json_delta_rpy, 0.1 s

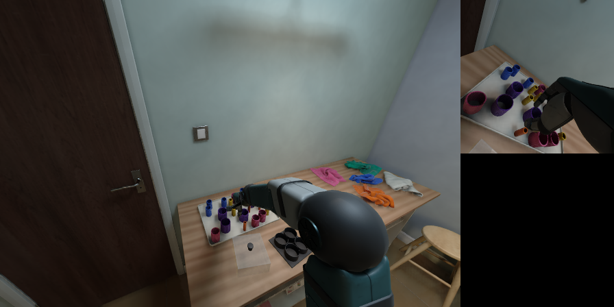R 582 164 947, 3 1 -100, 96 27 3, 17, tips 15 25 125, 15 69 125, 6 44 74. Base. Camera 32 177 1530, 90 4 -44, 4 -100 0

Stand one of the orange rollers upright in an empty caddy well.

{"arm": {"position": {"x": 4.9, "y": -10.7, "z": -14.1}, "rotation": {"roll": 0.0, "pitch": 0.0, "yaw": -1.4}}}
